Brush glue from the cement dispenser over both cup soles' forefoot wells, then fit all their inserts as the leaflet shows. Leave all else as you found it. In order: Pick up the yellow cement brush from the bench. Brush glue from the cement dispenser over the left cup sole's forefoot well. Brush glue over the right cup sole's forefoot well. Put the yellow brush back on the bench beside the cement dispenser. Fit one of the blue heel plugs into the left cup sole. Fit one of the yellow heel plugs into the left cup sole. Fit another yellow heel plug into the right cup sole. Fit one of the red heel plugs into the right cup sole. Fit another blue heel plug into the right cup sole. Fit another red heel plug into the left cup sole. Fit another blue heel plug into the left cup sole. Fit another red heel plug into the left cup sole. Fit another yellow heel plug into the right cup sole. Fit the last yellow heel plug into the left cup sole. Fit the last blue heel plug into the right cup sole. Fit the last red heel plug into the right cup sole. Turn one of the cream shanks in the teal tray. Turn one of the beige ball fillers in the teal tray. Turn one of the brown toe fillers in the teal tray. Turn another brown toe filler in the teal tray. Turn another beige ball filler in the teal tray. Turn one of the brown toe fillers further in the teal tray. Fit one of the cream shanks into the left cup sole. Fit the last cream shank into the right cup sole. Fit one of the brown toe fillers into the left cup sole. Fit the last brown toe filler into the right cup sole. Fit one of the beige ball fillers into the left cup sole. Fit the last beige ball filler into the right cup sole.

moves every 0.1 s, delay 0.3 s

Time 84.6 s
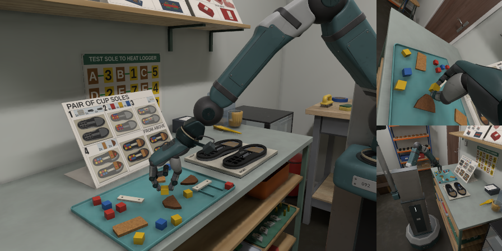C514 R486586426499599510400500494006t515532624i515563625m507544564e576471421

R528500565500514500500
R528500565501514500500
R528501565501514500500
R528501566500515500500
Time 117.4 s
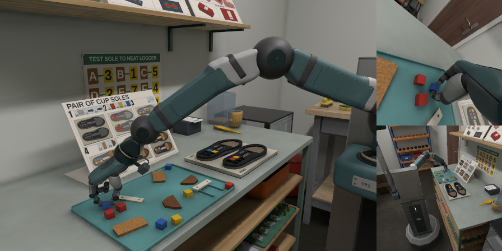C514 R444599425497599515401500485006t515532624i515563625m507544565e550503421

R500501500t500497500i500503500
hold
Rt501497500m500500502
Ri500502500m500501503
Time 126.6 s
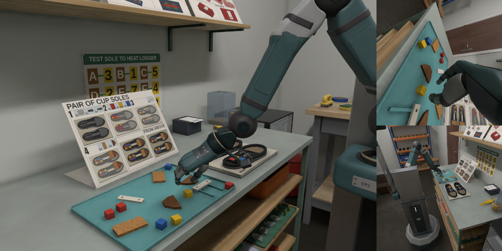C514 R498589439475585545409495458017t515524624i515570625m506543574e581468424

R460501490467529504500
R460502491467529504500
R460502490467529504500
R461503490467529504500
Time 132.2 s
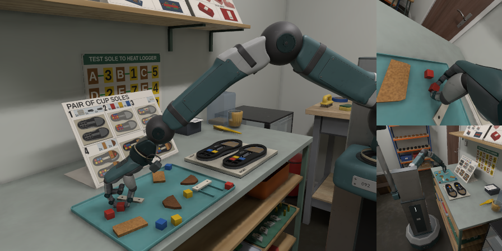C514 R454599423499600507400500496006t515531624i516562625m507543570e555495421

R515470520500504500500m500500497
R526480535500506500500
R535492547500509499500m500500497
R539499553500510499500
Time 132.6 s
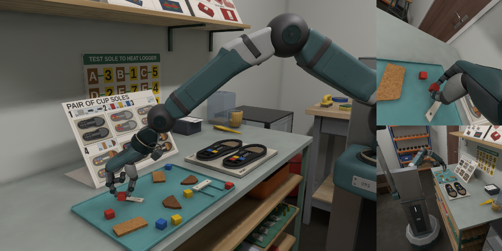C514 R456590426499600507400499498006t515531624i516562625m507543567e558490422

R540500555500511499500
R540501555500511500500m500501499
R540501556500511500500
R540501556500512499500
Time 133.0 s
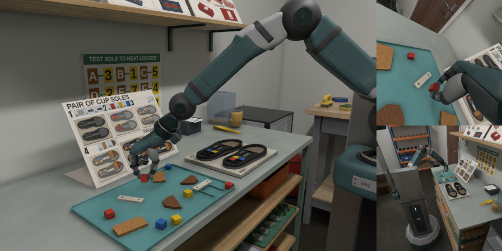C514 R470587445500600507401500510006t515531624i516562625m507543564e566480428

R540500556500512499500
R540501557500512500500
R540501557500513500500
R541501557500513499500
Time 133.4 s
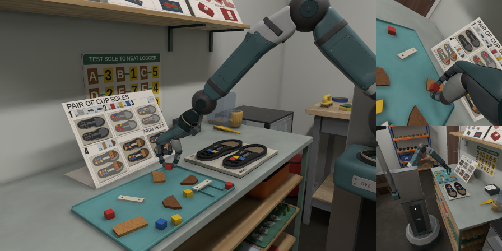C514 R489587470502600506404500529007t515531624i516562625m507544563e576474438

R541500556500513499500
R541500556500513500500
R541501556501513500500
R538501552500512500500
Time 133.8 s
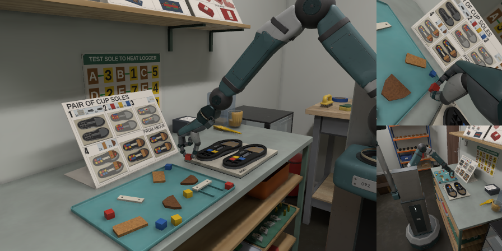C514 R503587490503600506410500544007t515531624i516562625m507544563e581472444

R532502544500510499500
R522506530500507499500
R512510516
R505508507501501500500
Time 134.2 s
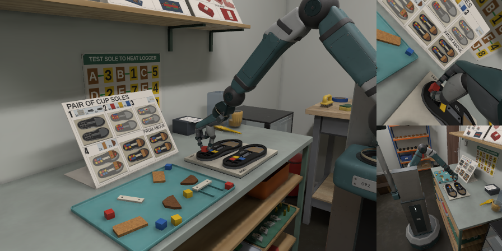C514 R518587511504600505420500560007t515531624i516562625m507544563e587472451

hold
hold
hold
hold
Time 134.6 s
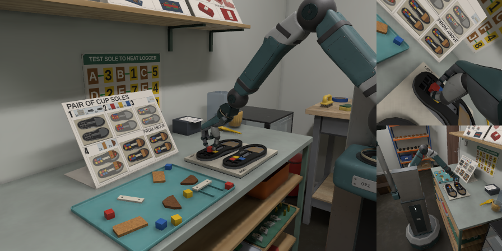C514 R523590517504600505423500564007t515531624i516562625m507544563e588474456

hold
hold
R502501499501500501500
R503502498501501502500
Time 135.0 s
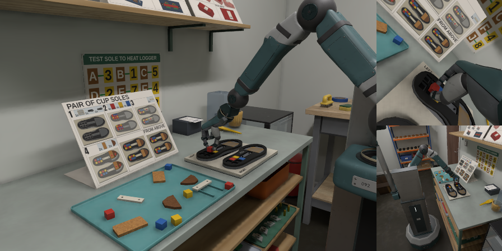C514 R523590517504600505423500564007t515531624i516562625m507544563e588474456

R503503498
R501504500
R500506500
R500507500
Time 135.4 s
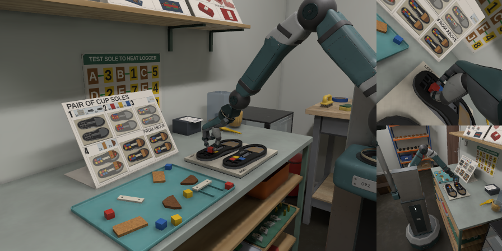C514 R524591516503600506423498564007t515531624i516562625m507544563e589474456

hold
hold
R500501500
hold
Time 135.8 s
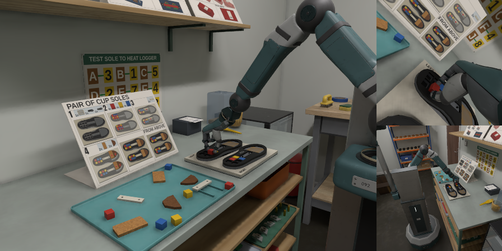C514 R524593516503600506423498564007t515531624i515562625m507544563e588475457

hold
hold
hold
R500500500501500500500t501508499i501492498
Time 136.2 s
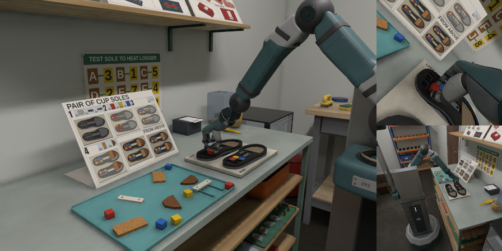C514 R524594516503600506423498564007t515531624i515562625m507544563e588475457

Rt500502500i500498500
Rt500499500i500501500
R500498500t500497500i500503500
R500489499500500500500t500495499i500504499
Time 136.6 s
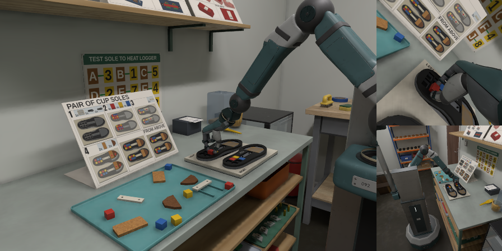C514 R524594516503600507423498564007t515531624i515563625m507544563e588475457

R499481495500500501500
R492483475498499503500t500498500i500503500m500499503
R485492453496499505500t500499500m500500506
R480498439495499507500t500499501
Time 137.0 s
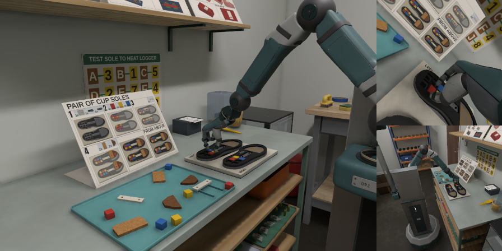C514 R524591516502600507423497564013t515528624i515566625m507544563e588474456

R478501435494498507500i500501500m499500506
R478502433493497507500t500499500m499500502
R477502432493497507500t500499500m500500502
R476502432492497507500m500500502
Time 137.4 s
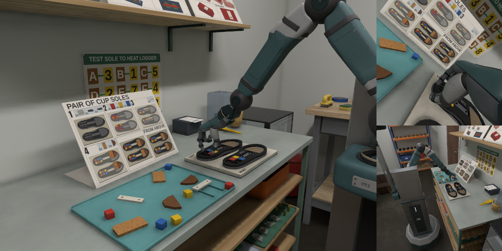C514 R517587496494600502423495563016t515526624i515568625m507544568e590469448

R476502432491497506500
R476502431491496506500m500500502
R477502431491496506500m500500502
R477502431491496505500m500500502
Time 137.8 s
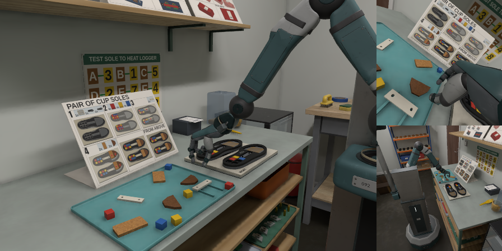C514 R508588469485598491421493560017t515525624i515569625m506544572e587467438

R476502430490496505500
R476502430490496504500
R477503431490496504500
R478502436490496503500
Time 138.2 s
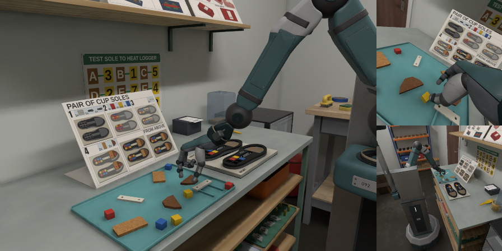C514 R499589442479595478418495556017t515525624i515569625m506543574e583467430

R481503444491497502500
R487507462494498502500
R493511479
R497508491
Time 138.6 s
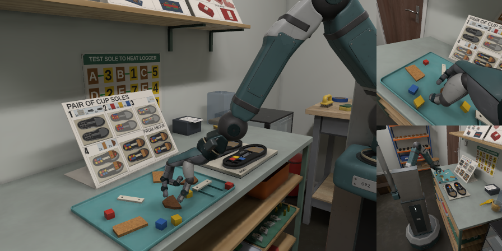C514 R490590415476590464415498552017t515525624i515569625m506543574e577470421

R499503496499500500500
hold
hold
hold
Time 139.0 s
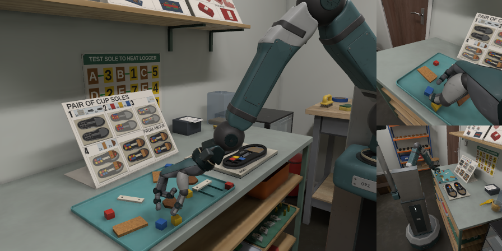C514 R487593407476588460414499551017t515525624i515569625m506543574e573473417

hold
hold
R494504495501498500500
R490508490501497499500
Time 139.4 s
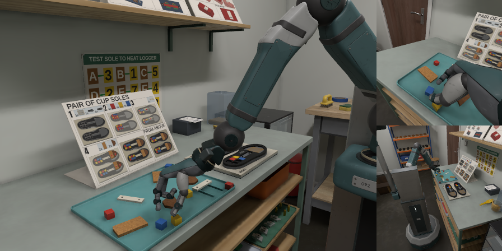C514 R487593407476588460414500551017t515525624i515569625m506543574e573473417

R492515492
R497517497t500505500i500495500
R499512500
Ri500495500
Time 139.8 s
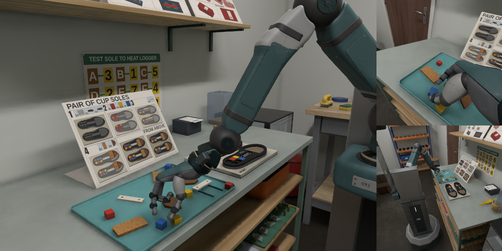C514 R484595404477589460413500549017t515525624i515569625m506543574e571475416

Rt500501500i500499500
Rt500504499i500495499m500500499
Rt500502500i500498500m500500501
Rt500503499i500496499m500500499
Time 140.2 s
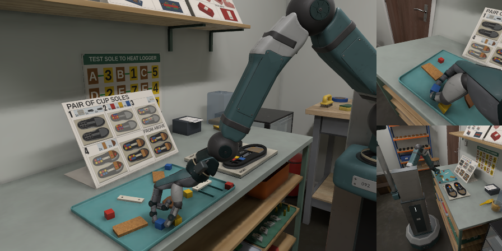C514 R484599404477589460413500549010t515529624i515565625m506543574e567478415

Rt501507498i501492498m500500497
Rt501511497i502489497
Rm500500497
R500500499t501511497i502490497m500500497
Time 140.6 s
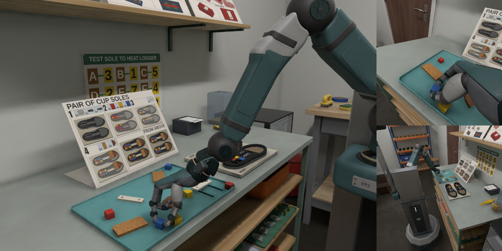C514 R484599404477589460413500549008t515530624i515563625m506543574e568478415

R498498496500499500500m500500497
R497496493501498500500m500500497
R496499493504495498500m500500497
R497503495507492497500
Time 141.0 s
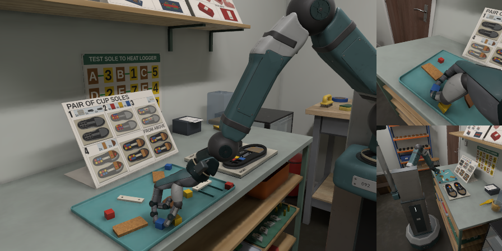C514 R484599404477589460413500549007t515531624i516562625m507544569e568478415

R497503496512486495500m500500497
R498500497517481494500
R498499497519477495500
R498499496518476496500m500501498
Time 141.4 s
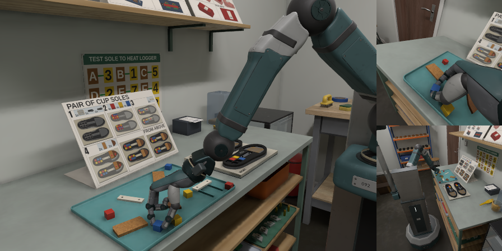C514 R483599401484592465409499541007t515531624i516562625m507544566e567479414

R499500496518476497500
R500501497517477499500
R500501498514480500500
R501502498510485500500t501507498i501492498
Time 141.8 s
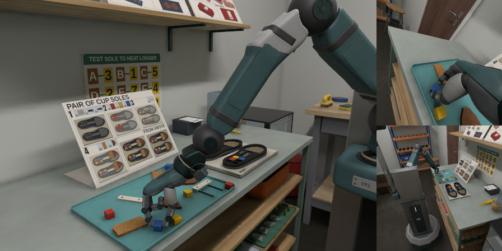C514 R482599401498599488400499508007t515531624i516562625m507544564e567479413

R500502499505492500500t500503499i500497499
Rt500499500i500501500
R500502500500500500500t500497500i500503500
Rt500496500i500504500
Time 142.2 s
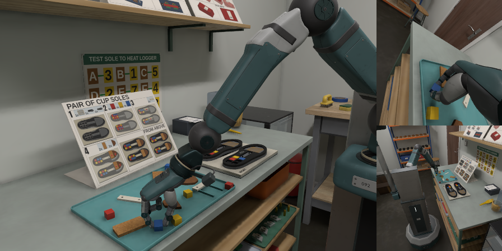C514 R483599401499600506402500482007t516531624i516562625m507545563e567479412

hold
R500499500m500499503
Rt500498500i500502500m500499506
Ri499501500
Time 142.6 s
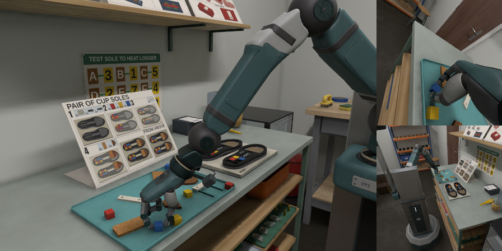C514 R483599401499600507402500482012t515528624i516566625m507545563e567479412

R500499501i499501500m500500506
R500499502t500503501i499496500m500500506
hold
R500500501t500504500i500495500
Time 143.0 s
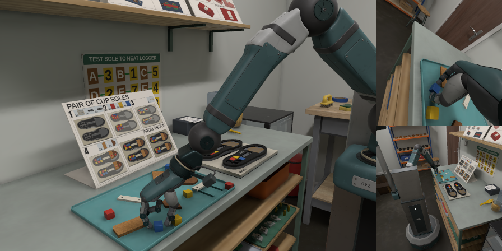C514 R483599401499600506402500482015t515526624i516568625m507544568e567479412

Rt500501500i500499500
Rt500505499i501495499
Rt500509498i501491498m500500497
Rt501512497i502489497
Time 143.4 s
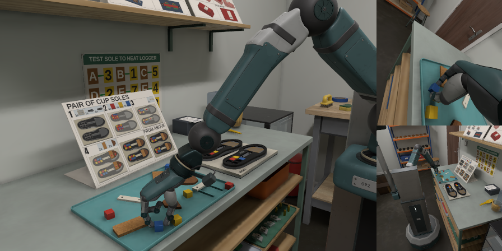C514 R483599401499600507402500482010t515529624i515564625m507543574e567479412

Rm500500497
R500498500t501511497i502489497m500500497
R500489500m500500497
R501479502500501500500m500500497
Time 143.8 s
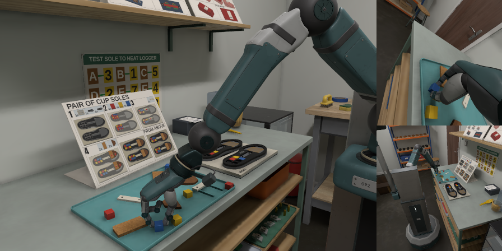C514 R483599401499600507402500482007t515531624i516562625m507544571e567479412

R504471514500503500500m500500497
R509471530500506500500
R515481548500510500500m500500497
R518492561500512500500
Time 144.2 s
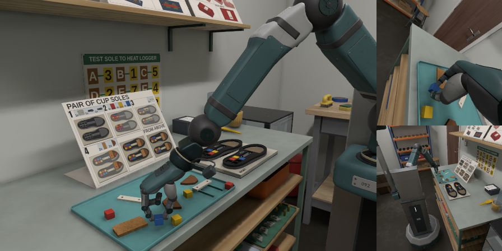C514 R483593402499600506401500483007t515531624i516562625m507544568e570476412

R519499567500514500500
R520501569500514499500m500501498
R521501570500515499500
R521501571501515500500
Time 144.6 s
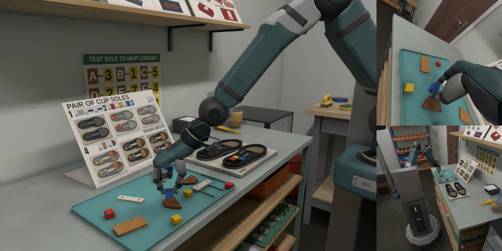C514 R489586423499600506400499497007t515531624i516562625m507544565e578470419

R521501571501515500500
R521501572501515500500
R521500572501515500500
R522500572500515500500
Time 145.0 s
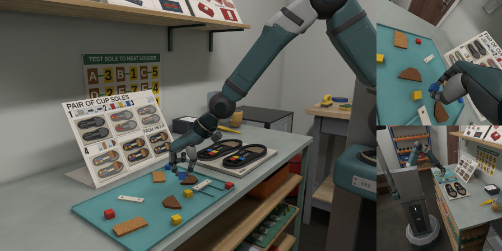C514 R497587450501600506402500519007t515531624i516562625m507545563e582468429

R523501571500515499500
R522501572501514499500
R522501572501514500500
R522501571501514500500t502511497
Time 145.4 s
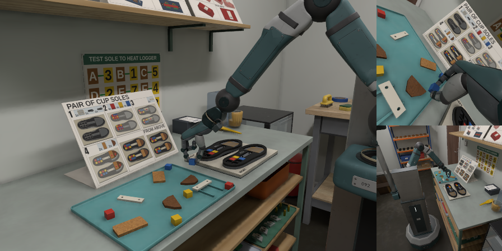C514 R505587478502600505408500540007t515531624i516562625m507545563e584469439

R521501566501512500500
R519502557501510500500
R513506539501507500500
R508510521
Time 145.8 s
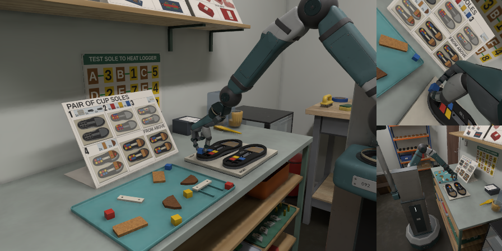C514 R514587507504600505418500557007t515531624i516562625m507545563e586472450

R504508509
R502504503500501500500
hold
hold
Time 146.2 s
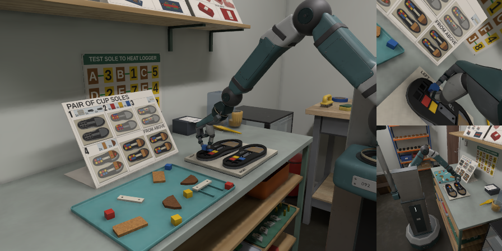C514 R518590520504600505423500563007t516531624i516562625m507545563e586476457

hold
hold
hold
R501501501501499500500
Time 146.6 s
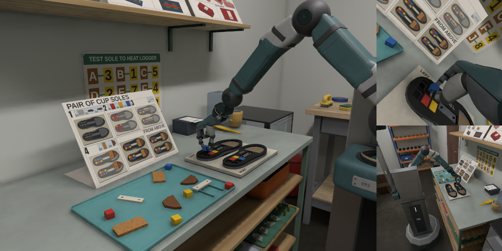C514 R518590520504600505423500564007t516531624i516562625m507545563e586477458

R502502501502499500500
R502503501
R501504500
R500506500
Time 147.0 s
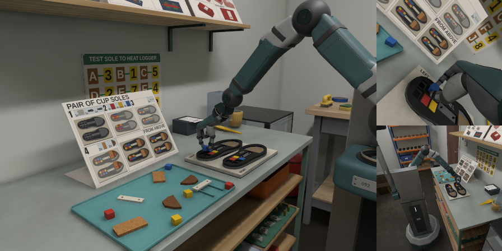C514 R518591521504600506423500563007t516531624i516562625m507545563e586477458

R500507500
R500505500
hold
hold
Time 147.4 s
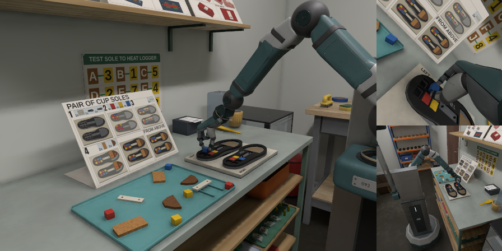C514 R519593521504600506423499563007t516531624i516562625m507545563e586477459

hold
hold
hold
R500501499t501506499i501495499
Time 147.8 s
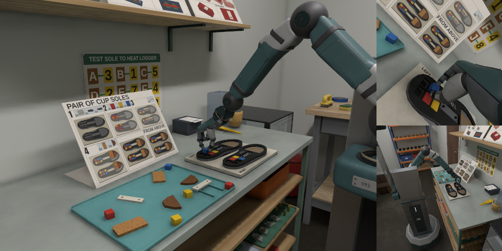C514 R519593521504600506423499563007t516531624i516562625m507545563e585478459

Rt499500500i500499500
Rt500498500i500502500
R500499500t500495500i500504500
R500490499t500495500i500504500
